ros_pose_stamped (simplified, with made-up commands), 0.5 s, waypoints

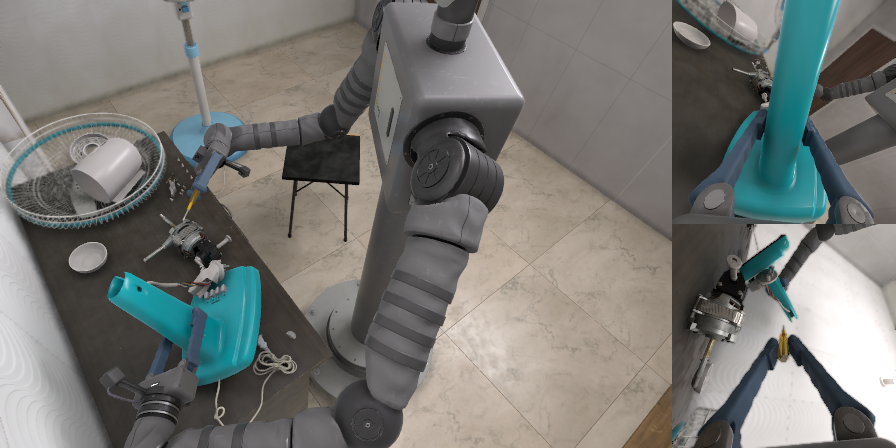R 518 -48 889, 12 97 22, -59 -10 80, 13. L 498 304 898, -7 -97 -23, -83 -7 55, 48. Camera 293 672 1675, -10 -61 -79, -99 8 7
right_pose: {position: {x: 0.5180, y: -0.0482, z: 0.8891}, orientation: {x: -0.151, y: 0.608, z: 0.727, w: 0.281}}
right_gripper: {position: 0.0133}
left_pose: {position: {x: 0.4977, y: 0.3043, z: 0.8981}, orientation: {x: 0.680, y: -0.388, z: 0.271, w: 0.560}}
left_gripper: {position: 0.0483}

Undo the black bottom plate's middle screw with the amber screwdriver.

right_pose: {position: {x: 0.5223, y: -0.0210, z: 0.9030}, orientation: {x: 0.111, y: 0.558, z: 0.799, w: 0.196}}
right_gripper: {position: 0.0000}
left_pose: {position: {x: 0.4942, y: 0.3069, z: 0.8977}, orientation: {x: 0.732, y: -0.195, z: 0.269, w: 0.595}}
left_gripper: {position: 0.0345}
